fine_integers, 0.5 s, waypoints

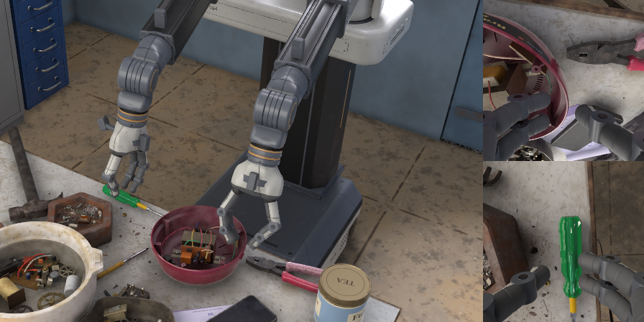R 769 -14 818, 25 -2 -97, -97 6 -25, 26, tips 0 -21 144, 12 22 146, -12 22 146. L 812 293 861, 43 4 -90, -10 100 0, 23, tips 0 20 144, 12 -20 145, -12 -20 145. Camera 1684 701 1753, -72 -35 -60, -48 88 6
76933,-1406,81754,-20237,21654,-2770,2586,0,-2127,14442,1152,2168,14579,-1151,2169,14579,81215,29255,86114,-1289,26944,299,2281,0,1964,14381,1151,-2027,14540,-1151,-2027,14540

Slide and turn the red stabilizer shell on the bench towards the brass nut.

76907,-1403,81795,-20242,21653,-2778,3441,0,-2656,14519,1151,2499,14554,-1152,2499,14555,82545,29399,83431,-1284,26921,301,2858,0,2364,14581,1151,-2227,14640,-1152,-2227,14640
